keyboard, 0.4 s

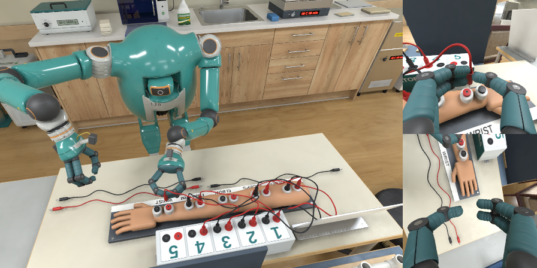R -324 563 442, 32 92 -23, -2 -23 -97, 22, tips 0 -20 129, 12 19 131, -12 19 131. L -121 644 429, -9 22 -97, -100 -1 9, 4, tips 0 12 129, 12 -8 130, -12 -11 131. Base. Camera 780, -1 67 74, 100 1 0

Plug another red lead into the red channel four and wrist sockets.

R> x1 L> d3 f16 s2 x4
